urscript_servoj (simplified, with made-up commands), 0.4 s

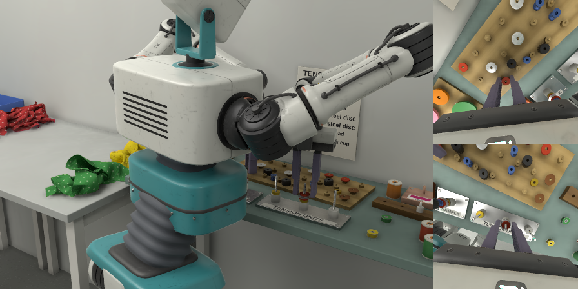R joints 125 33 -122 130 -74 64 -122, 317 -125 59, 0 0 -100, 46 -89 0, 33. L joints 112 34 -118 118 -80 69 -129, 378 130 29, 0 0 -100, -45 -89 0, 24. Torso joints 316. Base. Camera -616 -873 585, 62 72 -33, 76 -65 0
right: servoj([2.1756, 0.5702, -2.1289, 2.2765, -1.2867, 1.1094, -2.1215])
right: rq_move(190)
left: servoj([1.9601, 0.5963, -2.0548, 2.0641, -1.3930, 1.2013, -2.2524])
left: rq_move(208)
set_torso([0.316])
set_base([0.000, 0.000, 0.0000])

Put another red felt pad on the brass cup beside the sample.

right: servoj([2.1783, 0.5720, -2.1263, 2.2769, -1.2829, 1.1121, -2.1229])
left: servoj([1.9906, 0.5986, -2.0479, 2.0699, -1.3611, 1.2137, -2.2586])
left: rq_move(220)
